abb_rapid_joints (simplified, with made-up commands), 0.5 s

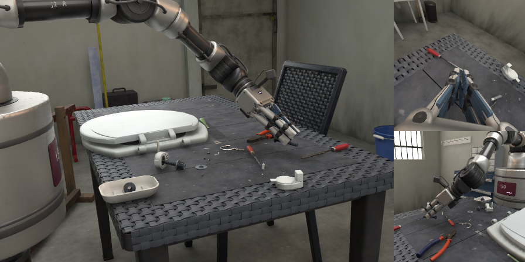R joints -14 80 50 -65 53 -64, 742 -14 58, 40 -65 -65, -85 -52 -1, 7. Torso joints 20. Camera 175 -869 356, 33 90 -27, 93 -36 -5
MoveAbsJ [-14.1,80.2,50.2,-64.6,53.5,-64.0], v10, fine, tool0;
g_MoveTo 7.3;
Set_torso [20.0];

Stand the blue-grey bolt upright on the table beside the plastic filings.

MoveAbsJ [-13.0,74.9,61.6,-53.2,66.8,-48.0], v300, fine, tool0;
g_MoveTo 0.0;
